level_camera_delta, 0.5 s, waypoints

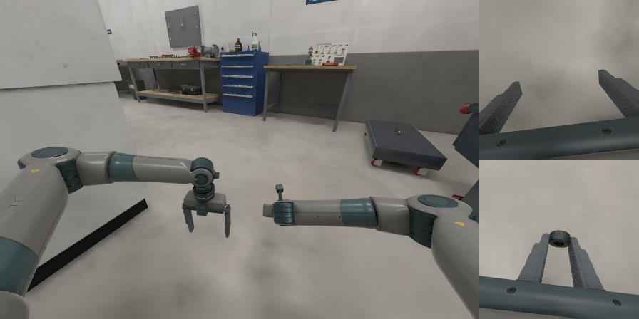R 170 590 572, 10 71 70, 99 0 -15, 32. L -113 536 426, 0 100 0, 99 0 -15, 128. Base. Head 9 29. Camera 777, 0 48 88, 100 0 0

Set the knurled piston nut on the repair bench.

R500500500500500500488 L500500500 B625503493 E500500
